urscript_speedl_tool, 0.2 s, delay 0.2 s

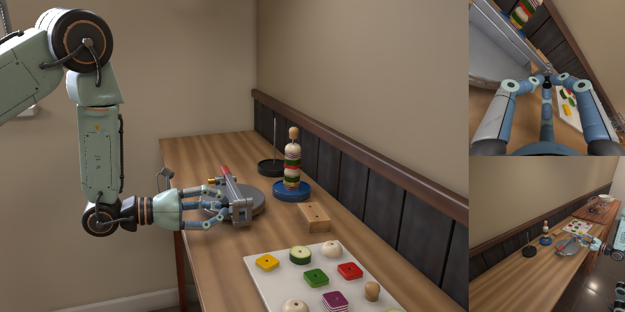R -35 388 733, 98 5 20, 20 -34 -92, 9, tips 0 -13 146, 12 7 146, -10 6 146. Base. Camera 1311, -1 35 94, 100 2 0

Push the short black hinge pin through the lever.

speedl(in_tool([-0.002, 0.001, 0.016, 0.00, 0.00, 0.00]), a=5)
rq_move(235)
set_thumb([0.000, 0.000, 0.000])
set_index([0.000, 0.000, 0.000])
set_middle([0.000, 0.000, 0.000])
set_base([0.000, 0.000, 0.00])
